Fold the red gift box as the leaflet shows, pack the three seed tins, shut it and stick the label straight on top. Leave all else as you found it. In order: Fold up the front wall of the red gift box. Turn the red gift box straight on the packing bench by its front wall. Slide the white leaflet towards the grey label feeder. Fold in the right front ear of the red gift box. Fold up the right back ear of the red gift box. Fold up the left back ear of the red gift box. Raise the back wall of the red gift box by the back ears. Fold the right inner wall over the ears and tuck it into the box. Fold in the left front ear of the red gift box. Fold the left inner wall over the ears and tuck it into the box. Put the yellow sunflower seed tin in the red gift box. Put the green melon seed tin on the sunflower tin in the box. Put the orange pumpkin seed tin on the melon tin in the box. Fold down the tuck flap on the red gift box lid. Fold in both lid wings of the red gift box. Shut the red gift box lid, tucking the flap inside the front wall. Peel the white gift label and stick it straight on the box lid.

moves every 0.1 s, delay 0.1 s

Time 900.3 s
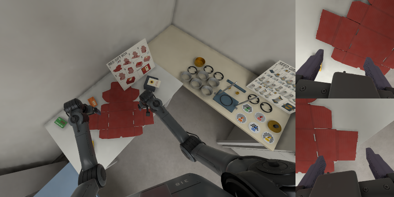C570 R499714310500600500595500531094e557652241 L403699290500600500595500531094e442651208

B493531456
B492539444
B492542440
B493539444
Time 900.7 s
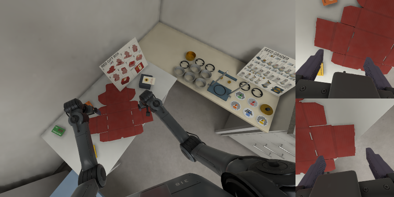C570 R499714310500600500595500531094e558652243 L403699289500600500595500531094e443651207

B494531456
B496519473
B498507490
hold
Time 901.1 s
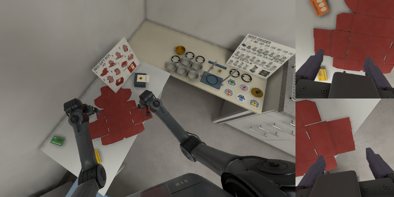C570 R499714310500600500595500531094e557652241 L403699289500600500595500531094e442651208

hold
hold
hold
hold
hold
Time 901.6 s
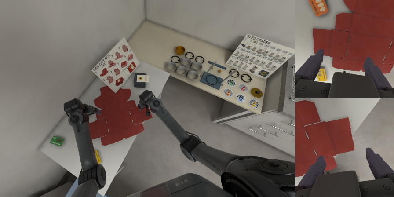C570 R499714310500600500595500531094e557652241 L403699289500600500595500531094e442651208

L499500500
L496498501500499502500
L492495501501498505500
L487492502502497508500
L484491502503496510500
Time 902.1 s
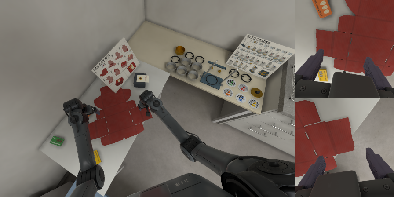C570 R499714310500600500595500531094e557652241 L401698290495600501594504533094e440651207

L482488503504495512500
L481487503505495514500
L482486503506496515500
L485485503508496515500
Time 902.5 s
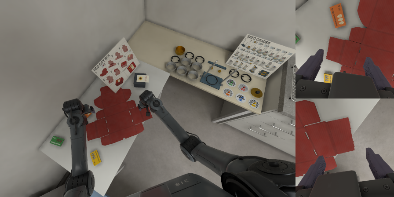C570 R499714310500600500595500531094e557652241 L393693291475597506589520541094e430650202

L490485506510498515500
L499482515513503514500
L515476534517512513500e463482495
L534469554519523510500e461476509
